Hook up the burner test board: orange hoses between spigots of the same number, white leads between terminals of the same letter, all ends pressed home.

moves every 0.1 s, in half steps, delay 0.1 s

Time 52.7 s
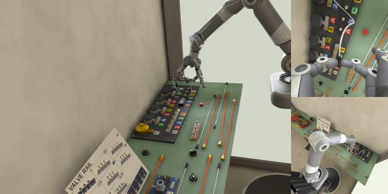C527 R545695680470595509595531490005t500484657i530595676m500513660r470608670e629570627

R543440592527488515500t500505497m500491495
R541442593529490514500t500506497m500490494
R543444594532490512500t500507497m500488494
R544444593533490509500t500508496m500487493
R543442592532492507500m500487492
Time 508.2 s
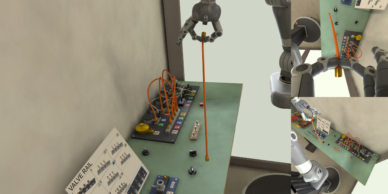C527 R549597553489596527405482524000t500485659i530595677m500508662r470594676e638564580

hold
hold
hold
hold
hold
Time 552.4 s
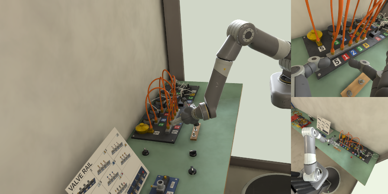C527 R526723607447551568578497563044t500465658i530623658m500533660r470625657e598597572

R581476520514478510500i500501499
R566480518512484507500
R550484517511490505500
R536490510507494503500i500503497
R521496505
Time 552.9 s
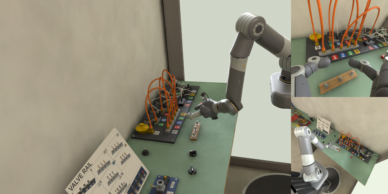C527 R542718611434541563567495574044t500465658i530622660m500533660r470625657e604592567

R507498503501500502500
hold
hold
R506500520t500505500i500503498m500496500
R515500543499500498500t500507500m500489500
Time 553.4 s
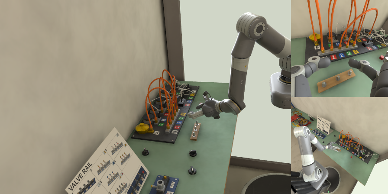C527 R544717613434540563567495574043t500466658i530623659m500532660r470625657e604592567

R520500566497500492500
R526498584494498487500m500495500
R532498601490496482500t500503500m500497500
R537498612488496479500
R540498616489494476500t500503500
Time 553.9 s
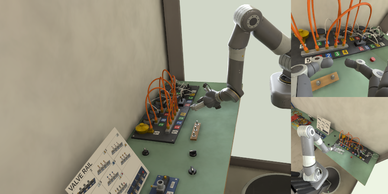C527 R551717638438553559565491576026t500473658i530624657m500522660r470624657e606583586

R540498616489492476500t500500499
R537498612489490476500t500505497i500497503m500491496r500498501
R538498610490488478500t500503500i500501500m500499500r500500499
R535498602490486482500t500505498i500498502m500493497r500498501
R533500596491484487500t500501501i500501499m500504502r500502498
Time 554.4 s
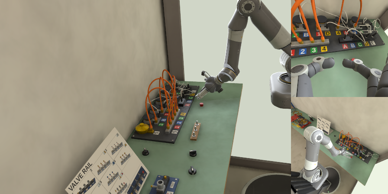C527 R562717668446570547554486583018t500477657i530624657m500518659r470623658e616574614

R530500591492482491500
R528500585494482494500t500499501i500503497r500502499
R527500579495484496500
R527500576494484499500
R526502577494482502500i500504496e545512578
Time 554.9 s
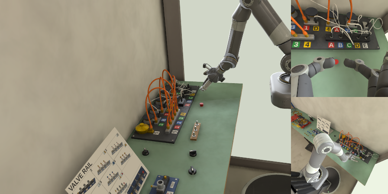C527 R570718692443575534540488591021t500477658i530622660m500521660r470625656e629574637

R524504578495482503500i500504496
R520506583496480505500
R513508595496478508500e534538583
R510516604492478510500e521554585
R497526610493478512500i500503497e514572589
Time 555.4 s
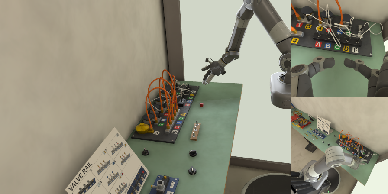C527 R575720717434573519522495597021t500476658i530622659m500521660r470625657e638583660

R484532612495480513500e507586589
R470540605495484511500i500504496
R456546592498488508500
R444548560499494506500
R440546529
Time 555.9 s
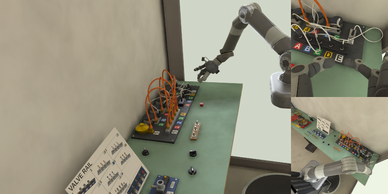C527 R566732743426568506509501600021t500476658i530621660m500521660r470625657e636608679

R447536507
R461526500
R480512499
hold
hold
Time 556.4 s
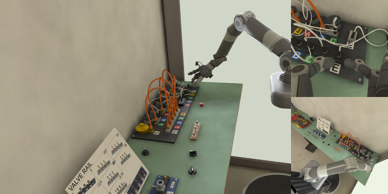C527 R558737745426567506509501600021t500476658i530621660m500521660r470625657e632616681

R498500497
hold
hold
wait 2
R484508501
R468514502
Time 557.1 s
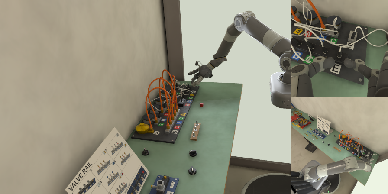C527 R557738744426567507509500600021t500476658i530621660m500521660r470625657e631616681

R463514503
R469510504
R483506500
hold
hold
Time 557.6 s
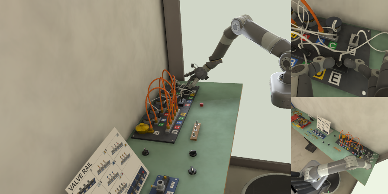C527 R549741745426567506509501600021t500476658i530621660m500521660r470625657e628620681

hold
hold
hold
R501500502
hold
hold
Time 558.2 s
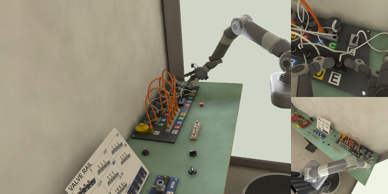C527 R550741745426567506509500600021t500476658i530621660m500521660r470625657e628620681

hold
Rt500505500i500503497m500495500
hold
Rt500505500m500495500
Rt500504500m500495500
Rt500503500m500495500
Rt500503500m500495500
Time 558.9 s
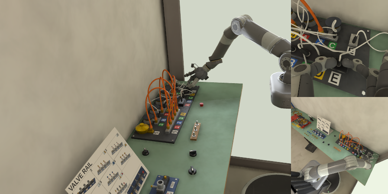C527 R550741745426567506509500600010t500482658i530620661m500515660r470625657e628620681

Rt500499499m500499499
Rt500509494i500502498m500484490r500498502
Rt500518488i500499501m500471478r500494505
Rt500524482i500495504m500464468r500491507
R502498499t500523483i500493505m500464469r500492507
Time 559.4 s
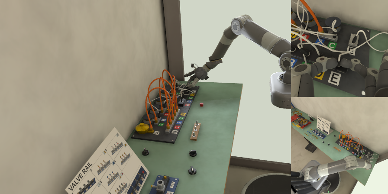C527 R550741745426567506509500600005t500484657i530619662m500512659r470621660e628620681

Rt500525483i500492506m500462469r500492506
Ri500492505m500462468r500492506
Ri500492505r500492505
Rt500524482r500492505
Ri500493504m500462466r500492505
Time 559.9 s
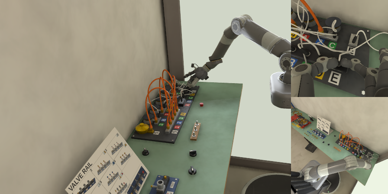C527 R550740745426567507509500600004t500484658i530607671m500512660r470609669e628620681

Ri500494503r500492504
hold
Ri500496502r500496502
Ri500495502r500495502
hold
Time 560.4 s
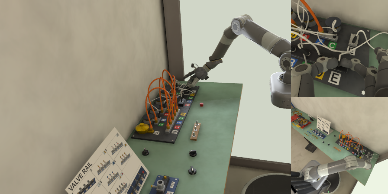C527 R550741745426567506509500600004t500484658i530599675m500512660r470599675e628620681

R500502500503500501500
R502504499
R502508499
R502512499
R502518499
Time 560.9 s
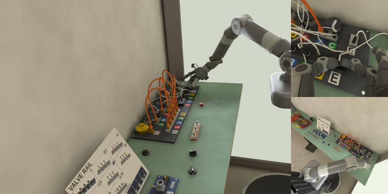C527 R550741745426567507509499600004t500484658i530596676m500512660r470595676e628620681

R502522499
R502522499
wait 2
R502516499
R502510499
R502504499
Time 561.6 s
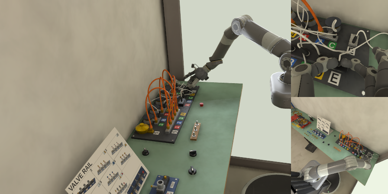C527 R550741745426567507509499600004t500484657i530596676m500512660r470595676e628621681

R500498500
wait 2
R500500500t500513492m500477486
R500502500t500501500m500499500
Rt500498500m500501500
R500504500t500497500m500503500
Rt500496500m500503500
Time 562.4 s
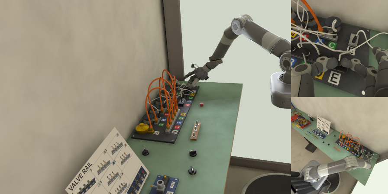C527 R550741745426567507509499600007t500483658i530596676m500513661r470595676e628620681

R500502500t500492500i500508496m500508500r500508496
R504498499t500490500i500518490m500509499r500516491
R509496499t500495500i500520488m500507499r500517490
R518496498i500518488m500503500r500516490
R524494496t500501500i500513490r500513491
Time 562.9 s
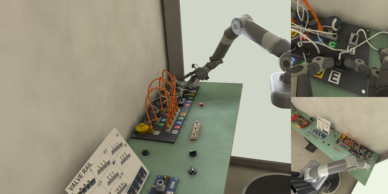C527 R551741745426567507509499600025t500474658i530613666m500522660r470610667e629619681

R531486496r500510492
R538480496i500505496r500507494
R545474496r500505496
R552470494
R553466493
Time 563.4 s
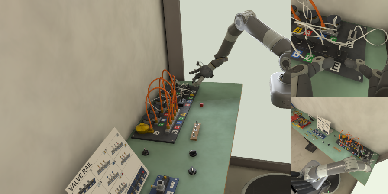C527 R562736744426567508509499600024t500475658i530625657m500523660r470625657e635611680

R553466496
R547470495
R540474495
R529480497
R519488497
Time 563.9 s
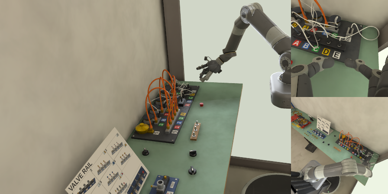C527 R575727742426567508510499600024t500475658i530625657m500523660r470625657e642603678

R509494499
hold
hold
R499500496502508503500m500499499
R497498492506516508500t500503499i500499501m500494497r500498501
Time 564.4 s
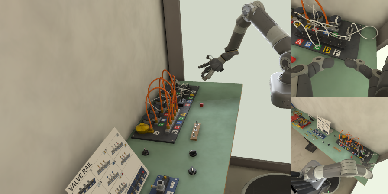C527 R577726742426567508510499599024t500475658i530624657m500523660r470625657e643601678

R495496486506524513500t500501500i500500499m500499499r500499500
R495496482507530514500t500505498i500498501m500492497r500499501
R494496480508532516500t500500501i500502498m500501501r500502498e523488499
R494496480508534519500i500503497r500501499e529498507
R495496482508534519500t500499501i500503497m500504502e527504511
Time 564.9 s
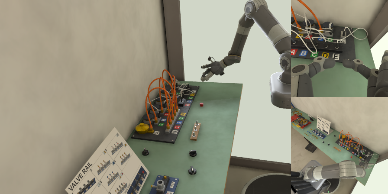C527 R575725738423555532536496593017t500478657i530620661m500518658r470624658e648598677

R493496478510534518500i500505496r500504496e512510511
R490494478507534517500i500503497r500505496e492512506
R489492476503538515500e472506495
R485490471500540510500i500505496
R483488468492542503500i500505496r500501499
